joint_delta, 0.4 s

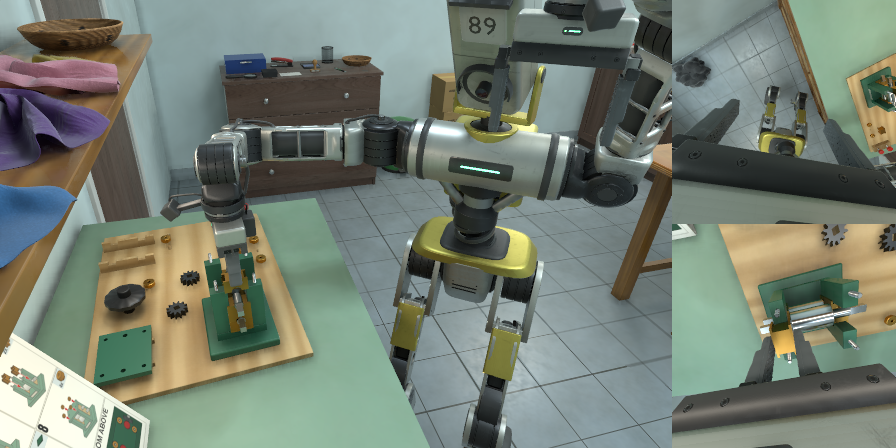R joints 89 65 -74 97 -88 105 -100, 438 -352 991, -1 0 -100, -74 -68 0, 26. L joints 160 4 -139 55 -17 111 -148, 392 94 1305, 0 0 -100, 0 -100 0, 110. Torso joints 366. Base. Camera 969 80 1486, -78 -35 -51, -40 91 0

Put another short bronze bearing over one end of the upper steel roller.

R488506498504498484498489 L500500500500500500500500 B500500500
